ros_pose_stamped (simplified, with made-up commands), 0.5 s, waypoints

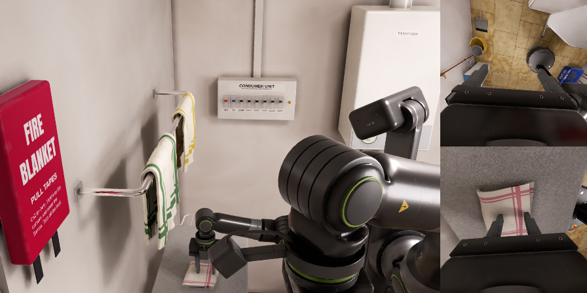R 501 -370 807, 0 0 -100, -99 14 0, 45. L 395 564 1434, 0 0 -100, 0 -100 0, 110. Camera 498 871 1805, -4 -92 -38, -100 4 0
right_pose: {position: {x: 0.5011, y: -0.3701, z: 0.8070}, orientation: {x: 0.655, y: -0.756, z: -0.001, w: 0.000}}
right_gripper: {position: 0.0455}
left_pose: {position: {x: 0.3953, y: 0.5635, z: 1.4340}, orientation: {x: 1.000, y: 0.000, z: -0.001, w: 0.000}}
left_gripper: {position: 0.1100}

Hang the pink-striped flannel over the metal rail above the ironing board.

right_pose: {position: {x: 0.5010, y: -0.3708, z: 0.7929}, orientation: {x: 0.655, y: -0.756, z: -0.002, w: 0.001}}
right_gripper: {position: 0.0326}
left_pose: {position: {x: 0.3947, y: 0.5635, z: 1.4341}, orientation: {x: 1.000, y: 0.000, z: 0.000, w: 0.000}}
